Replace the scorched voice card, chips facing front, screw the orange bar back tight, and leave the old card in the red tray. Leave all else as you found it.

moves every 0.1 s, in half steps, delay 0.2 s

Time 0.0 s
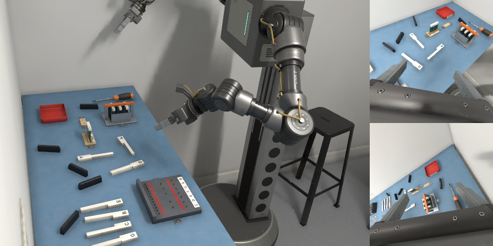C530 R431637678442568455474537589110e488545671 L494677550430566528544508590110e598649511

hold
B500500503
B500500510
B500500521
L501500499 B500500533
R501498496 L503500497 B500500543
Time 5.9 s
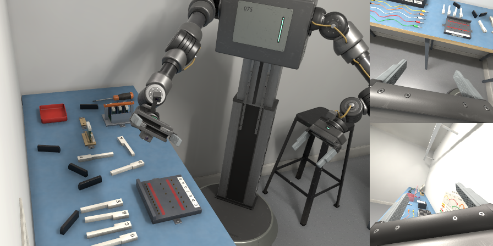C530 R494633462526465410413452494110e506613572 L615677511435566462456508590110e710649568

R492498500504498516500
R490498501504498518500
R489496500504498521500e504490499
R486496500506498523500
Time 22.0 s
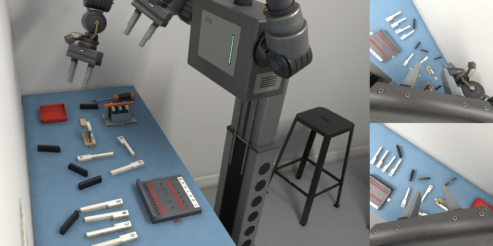C530 R417645553476591467409491540048e429555631 L466594530450586489420460545048e541508497

R501500501 B500500415
B500500418
B500500420
B500500424
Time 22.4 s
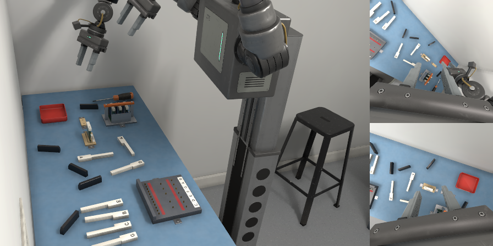C530 R415645590469591474422491562048e446555663 L457595556449586502434460563048e521508506

B500500428
B500500432
B500500437
B500500443
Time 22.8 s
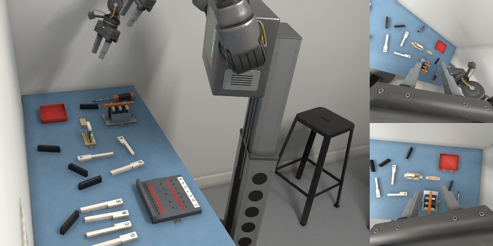C530 R422645624464591482438491578048e468555688 L455595581451586513450460577048e506508517

R500498497 B500500449
L501500496 B501500455
B501500461
B500500468
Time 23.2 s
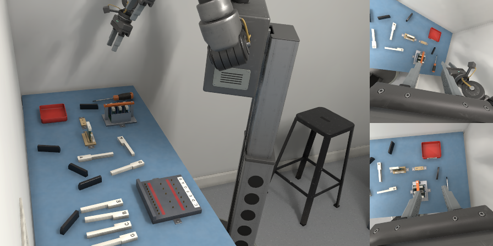C530 R432645648461591488453491588048e489555702 L457595600454586521464460584048e496508528

R499500499 B499500476
R500500497500498500500 L500498497 B500500484
R499500496 B500500492
hold
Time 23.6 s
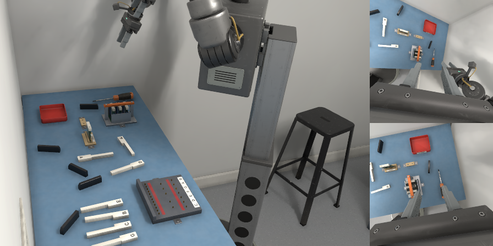C530 R439645660460591492462491592048e501555709 L459595610456586526472460587048e491508535

R497500497
hold
hold
hold
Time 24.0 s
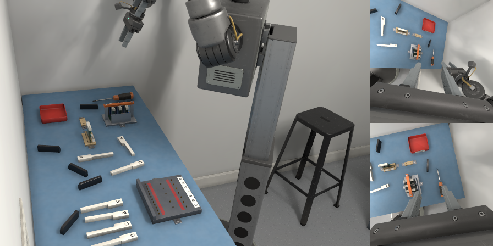C530 R440645661460591492462491592048e503555710 L460594611457586527474460588048e491508536

hold
R500506500 L500506500
R499516499e500516500 L499516499e500516500
R499528499e500530500 L499528499e501530499
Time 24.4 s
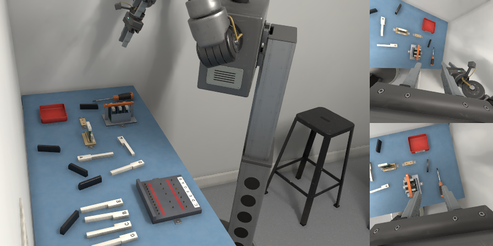C530 R440645661460591492462491592048e503555710 L460594611457586527474460588048e491508536

R500540500e501540499 L500538500e503542497
R500546500e500546500 L500546500e500546500
R503558500e496554501 L500558500e496550504
R501556499e496554501 L500558500e494550506
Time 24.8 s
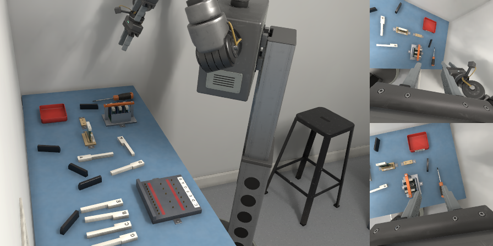C530 R440650661460591492462491592048e502560710 L460599611457586527474460588048e490512536

R500550500e499548501 L500550500e497548503
R500546500e500546500 L500544500e500546500
R500544500e500546500 L501544499e500546500
R501542499e500544500 L501542499e501544499
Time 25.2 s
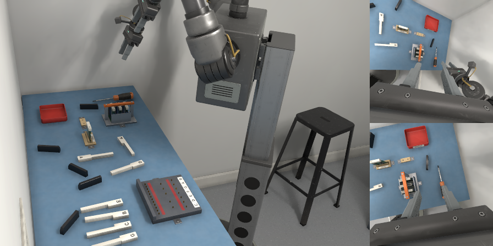C530 R440661661460591492462491592048e502570710 L460610611457586527474460588048e490522536

R500544500e500544500 L501544499e500544500
R500544500e500544500 L500542500e501544499
R500544500e500546500 L500544500e500546500
R500544500e500546500 L500544500e500546500
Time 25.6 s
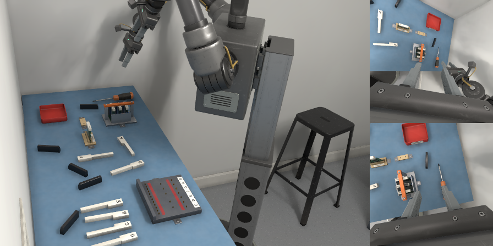C530 R440670661460591492462491592048e502579710 L460619611457586527474460588048e490531536

R500544500e500544500 L500546500e500546500
R500544500e500544500 L500544500e500546500
R501546499e500546500 L500546500e500546500
R501546499e500546500 L500544500e501546499
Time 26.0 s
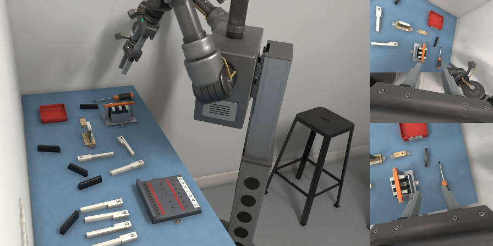C530 R440679661460591492462491592048e502588710 L460628611457586527474460588048e490540536

R500546500e500546500 L500546500e501546499
R500544500e500546500 L500544500e501546499
R500542500e501544499 L501542499e501544499
R500534500e504538499 L501534499e506542494
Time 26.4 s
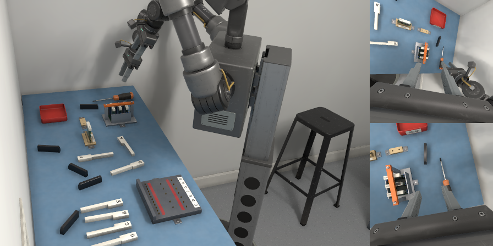C530 R440688661460591492462491592048e502597710 L460637611457586527474460588048e490549536

R500522500e504526499 L500522500e506530494
hold
hold
hold
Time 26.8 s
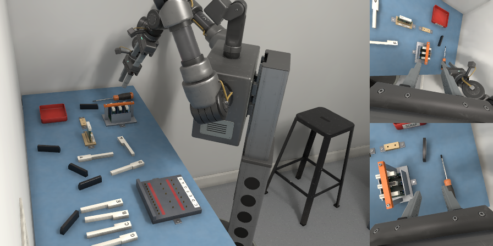C530 R440695661460591492462491592048e503605710 L460644611457586527474460588048e491557535

hold
hold
hold
R506506528497500500500
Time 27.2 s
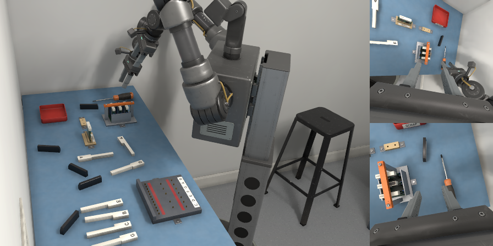C530 R440695661460591492462491592048e503605710 L460644611457586527474460588048e491558535

R510512558493500499500
R513516578490500499500
R513518578489500500500e561552566
R511516568490500499500e554550556
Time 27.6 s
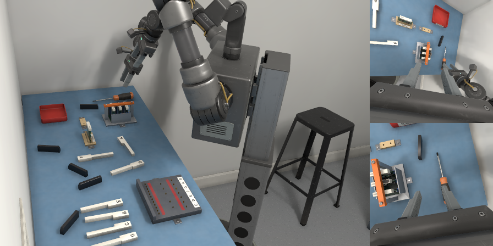C530 R441696668460591490462494592048e506607714 L460644611457586527474459588048e491558536

R510512555493500499500e544536541 L500500497
R506506531
hold
R500500500500500500500
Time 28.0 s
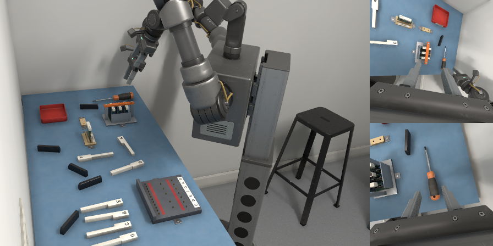C530 R443699681461591484462500592048e517615725 L460644611457586527474460588048e491557536

hold
hold
R489526494
R477552486
R470572482
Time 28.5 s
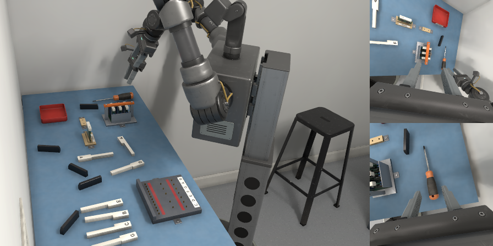C530 R443700681461591484462500592048e518616726 L460644611457586527474460588048e491557536

R467572482
R470568484
R475558489
R480546492e475524486
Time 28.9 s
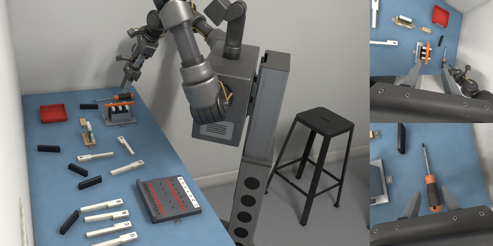C530 R437713678461591484462500592048e511623723 L460644611457586527474460588048e491557536

R487534493
R493518496
hold
hold
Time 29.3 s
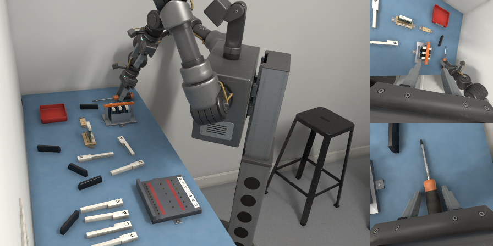C530 R434722677461591484462500592048e505629720 L460644611457586527474460588048e491558535

R503500500500502500460
R501500501500502500460
R500500500500500500460
R500500500500500500460
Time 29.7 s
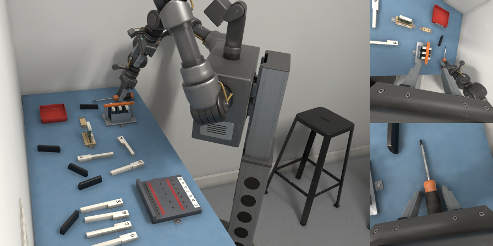C530 R434722677461591484463500593048e504629720 L460644611457586527474460588048e491558535

R501500499500500500469
hold
hold
hold
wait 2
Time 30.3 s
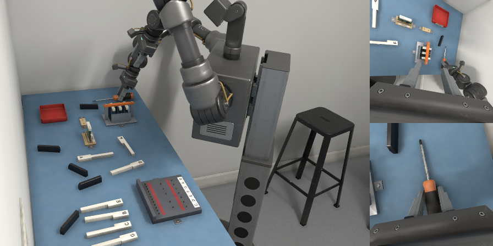C530 R434722677461591484463500593030e505629720 L460644611457586527474460588048e491558535

R499466499 L500500506489526509500
R499430499 L499500513476552518500
R499394496497502500500 L500500520465576527500
R506380492494506494500e521428496 L500500523458588531500e497504520
R508374477486518489500e516424487 L500500525453596535500e494504520
R513380459477532477500e507430479 L497500525452598537500e503502520
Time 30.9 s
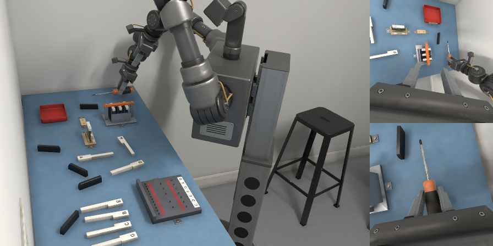C530 R433711676461591484463500593030e507623720 L459644613456585528504471596048e491558537

R520394438466548466500e494444472 L496500524452598540500e514498520
R525406421460562455500 L497500525452598540500e518498518
R530424414459570448500 L500500525452596540500e499504516
R531436409462572442500 L500500525449596540500e494508517
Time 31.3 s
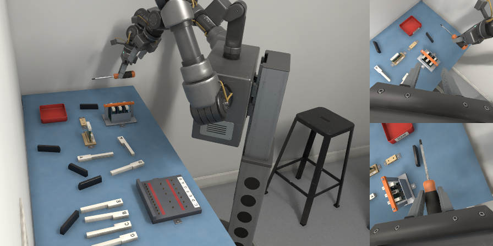C530 R436688669469592477483518597030e509609717 L459645618454584530566510575048e492558541

R528444412467568442500 L497502525449596540500e501504518
R525450421474562443500 L497500525449594540500e511500520
R524454431480554449500 L499500524451592541500e499506516
R523462441486546455500 L500500523453586538500e496506516
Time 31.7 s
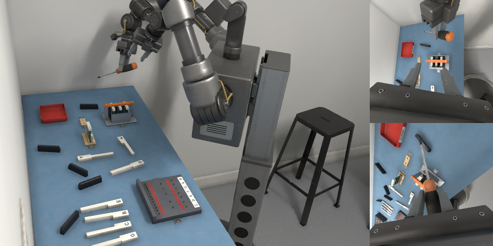C530 R442674652489593464538538585030e504605710 L459645623452582533588546512048e493559545

R515470453489536463500 L499500518460574534500
R510476465491526472500 L497498517465562530500
R508486480496514484500 L500500514473548524500e500504511
R504494493 L500500511479536518500e486510506
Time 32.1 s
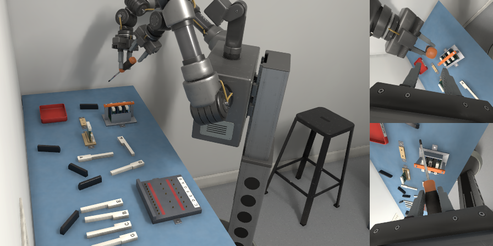C530 R446666640505589454573528562030e498604705 L458645628451580535561560449048e493560548

L500500506487522510500e484508501
hold
hold
R501500499 L501500499
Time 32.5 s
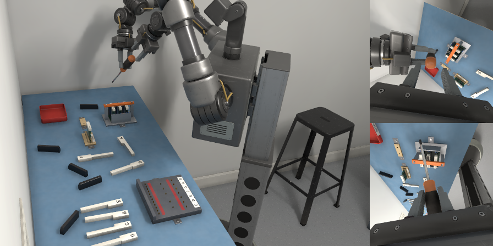C530 R447664638508588452579524557030e497604704 L458645630450579536537557426048e492561550

hold
hold
L487520510
L475540520500498500500
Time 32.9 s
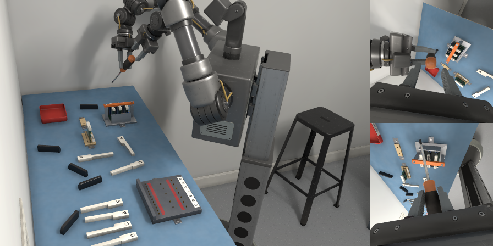C530 R447664638508588452579524557030e497604704 L458645630451579536536557426048e492561550

L466552528
L466552528
L468552524499500501500
L472548520
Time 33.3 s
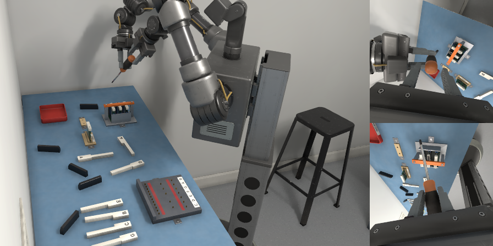C530 R447664638508588452579524557030e497604704 L454651633450579536537557426048e488565555

L476538516
L482528513
L490516507
hold
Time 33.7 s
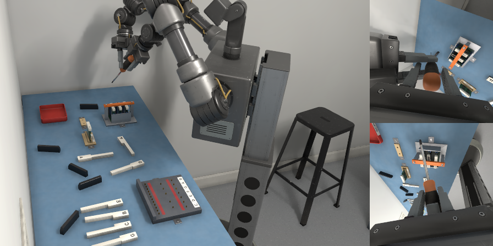C530 R447665638508588452579524557030e497604704 L448660638450579535536556426048e483571561

hold
L501500499500500500460
L500500500500500500460
L500500500500500500460
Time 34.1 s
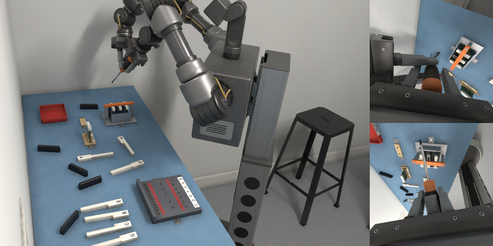C530 R447665638508588452579524557030e497604704 L447662639450579535536556426048e482573563

L500500500500500500462
hold
hold
hold
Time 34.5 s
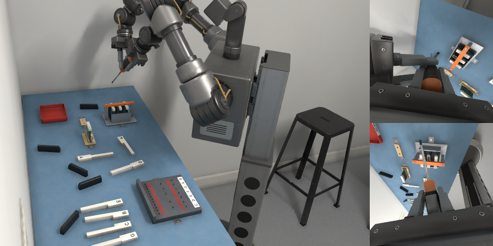C530 R447665638508588452579524557030e497604704 L447662639450579535536556426029e482573563

hold
R500500500500500500518
hold
hold
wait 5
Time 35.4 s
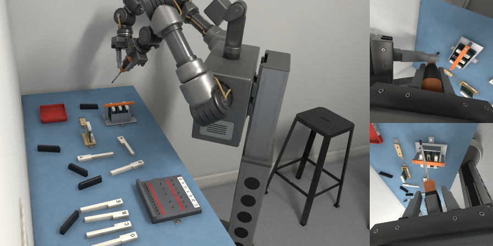C530 R447665638508588452579524557048e497604704 L447663639450579535536556426029e482573563

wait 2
R499486507
R497460520
R494430537
R493408547e531426474 L501498499
R493420541e528430472
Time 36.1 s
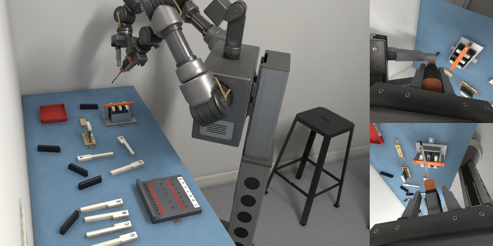C530 R446662640508588452579524557048e498602703 L447663639450579535536556426029e482573563

R497454523 Le482510493
Le465520490
R492488514500494506500 L489500494494504494500e450526482
R479468538500484517500 L475500483483508486500e455522475
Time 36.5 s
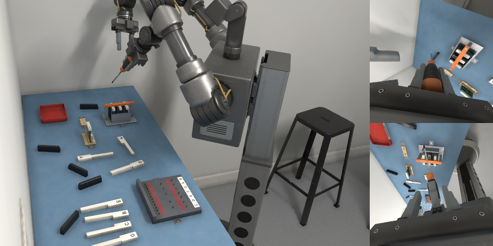C530 R445647647507588452579524557048e503591699 L447662639450579535536556426029e481573562

R469478548500468534500 L462498468472514475500e462516473
R462528541504450552500 L453494456463520466500
R456576530507438564500 L449492455462524465500
R451600527511434568500 L449496460463524463500
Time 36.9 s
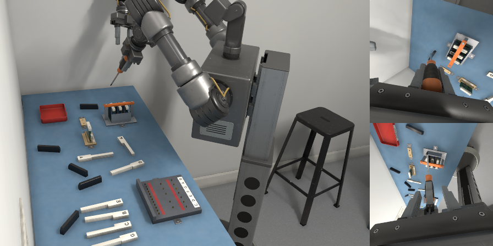C530 R442643653503588453569533565048e505587698 L443663636459586529537545419029e472578558

R449604526514434568500 L455496466469522466500
R452602523520434568500 L462494468476518470500
R456596518524436566500 L472492472482514476500
R459592516527440564500 L479494476484512482500
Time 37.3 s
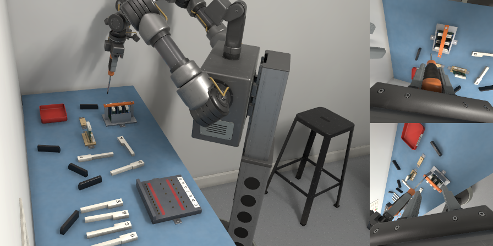C530 R433660659484588456517546587048e507596708 L433661627485598511530515406029e470581561

R460588517528446557500 L486496486490508487500
R465578518528452548500
R472564514526460540500 L499498499
R477550509521468532500
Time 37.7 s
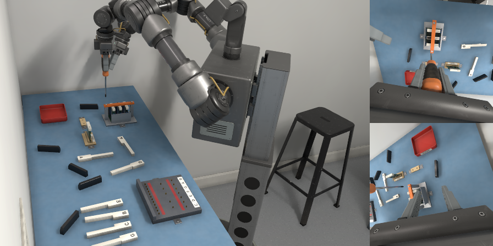C530 R424679662464585461463526589048e507606714 L428660623500600501523501403029e472586568

R484534504514480523500
R493518504509490511500
R499504501 L500500500
hold
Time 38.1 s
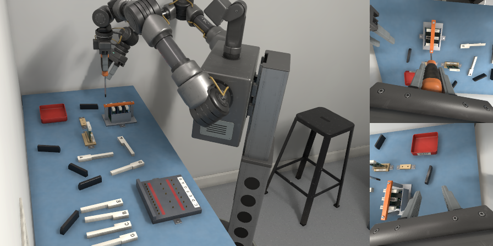C530 R419689665454581464440502580048e505612715 L428660623500600501523500403029e472586569

hold
hold
hold
L503514500
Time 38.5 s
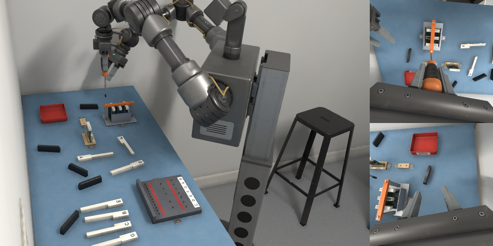C530 R419690665454581465439500579048e505612716 L428660623500600500523500403029e472586569

L503528500
L504538499
L501536499
L503532500
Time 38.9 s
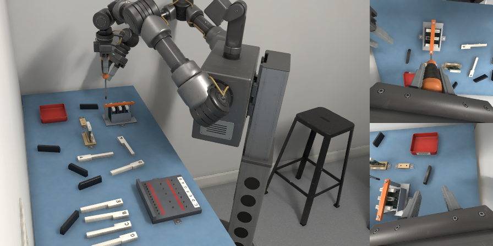C530 R419690665454581464439500579048e505612716 L428664623500600500523500403029e471587568

L501522501
L503512500
hold
hold
